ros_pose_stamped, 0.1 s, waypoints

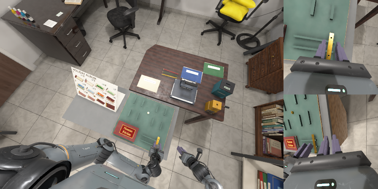R 230 -272 103, 37 36 -86, 5 -93 -37, 14. L 199 -113 68, 59 -2 -81, -2 -100 0, 32. Base. Camera 212 20 978, 34 13 -93, 35 -94 0
right_pose: {position: {x: 0.2302, y: -0.2724, z: 0.1028}, orientation: {x: -0.963, y: 0.013, z: -0.192, w: 0.188}}
right_gripper: {position: 0.0138}
left_pose: {position: {x: 0.1986, y: -0.1134, z: 0.0675}, orientation: {x: 0.951, y: -0.010, z: 0.308, w: 0.005}}
left_gripper: {position: 0.0319}
base: {forward: 0.0000, left: 0.0000, turn_left: 0.000}

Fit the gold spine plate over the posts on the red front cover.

right_pose: {position: {x: 0.2304, y: -0.2722, z: 0.1029}, orientation: {x: -0.963, y: 0.013, z: -0.191, w: 0.189}}
left_pose: {position: {x: 0.2000, y: -0.1145, z: 0.0527}, orientation: {x: 0.951, y: -0.010, z: 0.308, w: 0.005}}
base: {forward: 0.0003, left: 0.0000, turn_left: 0.000}
